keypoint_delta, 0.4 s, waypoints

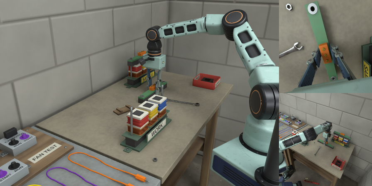R 70 504 1181, 0 100 1, -85 0 53, 29. Base. Camera 530, 0 40 91, 100 0 0

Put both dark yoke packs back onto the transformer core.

R496428465474500516524500485 B500500500
